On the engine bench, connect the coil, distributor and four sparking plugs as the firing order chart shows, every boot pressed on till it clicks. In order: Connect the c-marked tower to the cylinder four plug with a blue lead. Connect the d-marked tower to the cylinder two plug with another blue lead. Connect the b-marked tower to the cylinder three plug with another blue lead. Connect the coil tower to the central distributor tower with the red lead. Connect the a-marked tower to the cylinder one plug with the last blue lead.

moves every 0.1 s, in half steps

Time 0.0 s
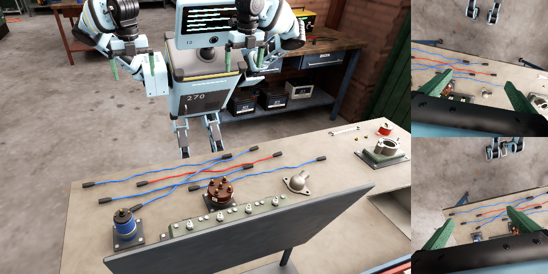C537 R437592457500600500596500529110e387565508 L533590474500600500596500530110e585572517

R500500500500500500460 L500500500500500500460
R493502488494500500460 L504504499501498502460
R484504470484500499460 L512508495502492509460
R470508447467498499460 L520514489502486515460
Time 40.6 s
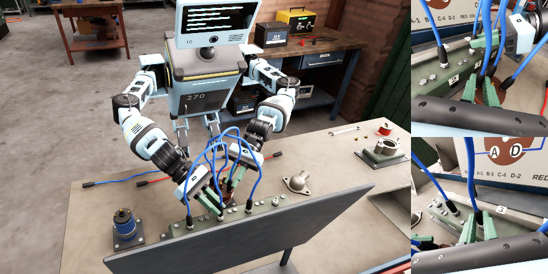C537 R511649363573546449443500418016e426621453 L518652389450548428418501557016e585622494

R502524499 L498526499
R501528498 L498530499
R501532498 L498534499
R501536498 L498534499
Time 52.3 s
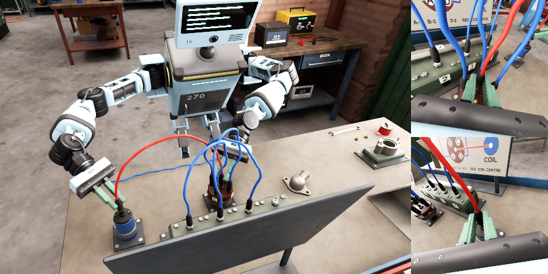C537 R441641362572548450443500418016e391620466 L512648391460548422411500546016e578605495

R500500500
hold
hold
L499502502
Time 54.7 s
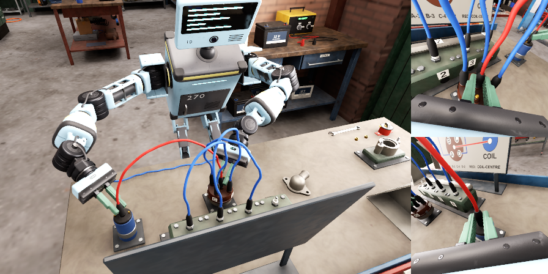C537 R441646361573545449443500418016e390624466 L512653392460546421411501546016e580610494

hold
hold
hold
R499502496 L500504500504500499500
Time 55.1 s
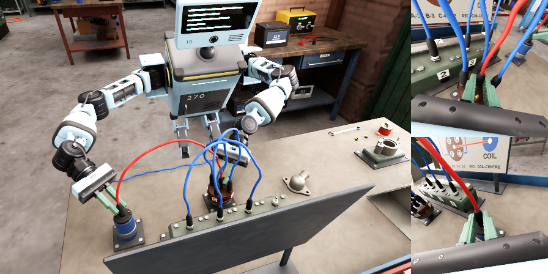C537 R441646361573545449443500418016e391624466 L512653392460547421411501546016e580610494

R499500496 L500502500
L500500500
hold
hold
R500500500500500500500
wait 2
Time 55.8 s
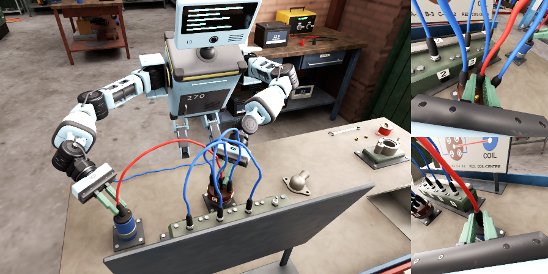C537 R441646361573546449443500418016e390624466 L512653392460548422411500546016e579609494

hold
R501500498500500500511 L500500500500500500510
L500500500500500500506
hold
hold
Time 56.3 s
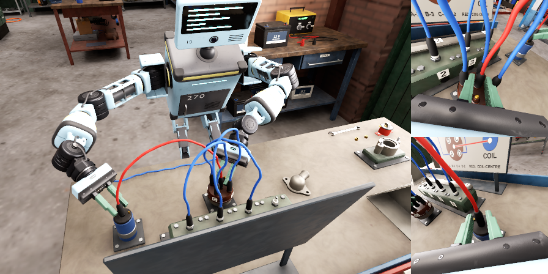C537 R441646361573546449443500418027e391624466 L512653392460548422411500546021e579609494

hold
hold
R493498504 L504498507
R478492512498502499500 L512492522
R463482525 L522484540
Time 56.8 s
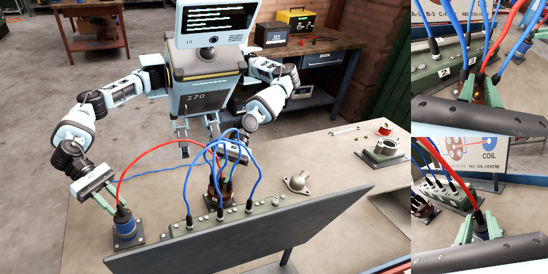C537 R439645362573545449443500418027e388624467 L513653394460548422411500545021e582608495

R450476535 L528474554
R444480542502496509500 L529476565504504493500e549456533
R446502549503492532500 L524492568516510475500e524436532
R448520549504488551500 L517508568524514461500e499438523
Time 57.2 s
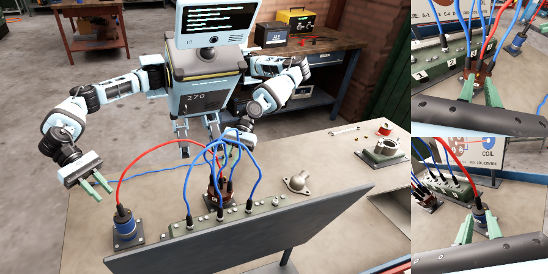C537 R428643371569553450445494417027e379621475 L519648407462555425413505548021e592600502

R451534546506484562500 L510520566531518453500e482452511
R458546544509480567500 L503530561538522449500
R457546548512476572500 L499530560541526447500
R451540552513472577500 L500526565543530446500
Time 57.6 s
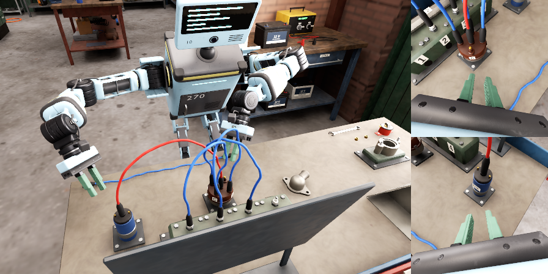C537 R417651381541583462466475409027e378616477 L520654421477583449426520565021e586593502

R444532561514470577500 L502518570545532449500
R439524565515470575500e495478511 L504512572544530451500
R431518569517470576500e492478514 L504508572544530451500
R428514574519470575500 L503506574545530453500
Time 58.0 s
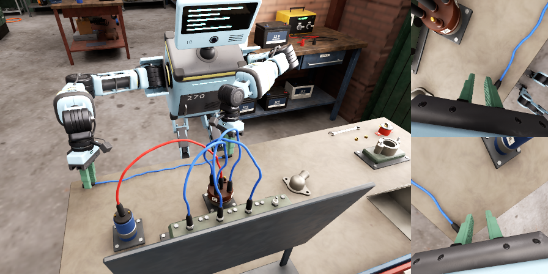C537 R403656395494597475503476403027e376611480 L521656437504598481452518586021e574591499

R431522571523472570500 L502516570544528457500
R440534561523476561500 L503530559540524464500
R458544544518482545500 L502540542530516476500
R479546523510492524500 L501542523516508488500
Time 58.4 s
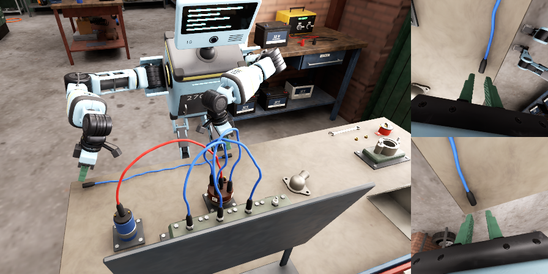C537 R390663408456588484527496404027e373613483 L521662450528596507471502596021e562594496

R493532510 L502530509506502495500
R499512504501500502500
L500502500501500498500
hold
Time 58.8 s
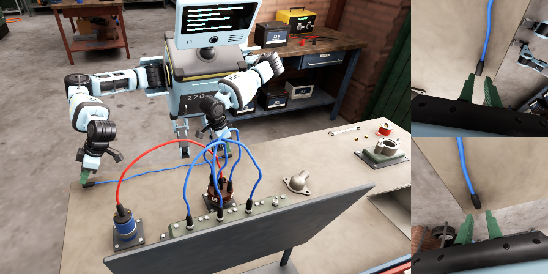C537 R389667410452586485528499404027e373614482 L522666451530595509472500596021e561596495

L500500500500500500505
R506512502502498501500 L502514499
R511528505501496502500 L505536497499498502500
R511540503501496502500 L505548497
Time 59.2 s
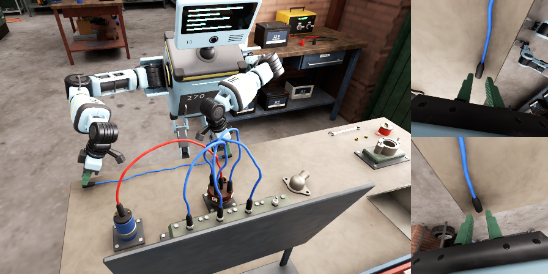C537 R391670410451586485529500404027e373615482 L522670451530595509471500596026e561598494

R506544502 L502546499e498518493
R500530500 L498530499
R500512500 L498512501
hold
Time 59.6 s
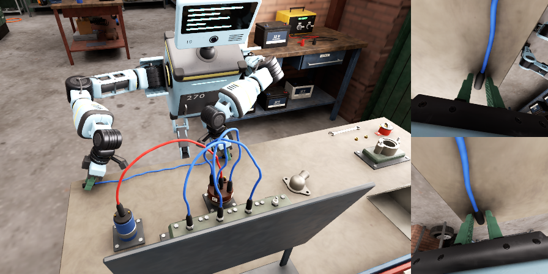C537 R391676410451586485530500405027e374616481 L522676450530595509471500596026e561601493

R500502500
R500502500500500500474 L500502500500500500474
hold
L501502498
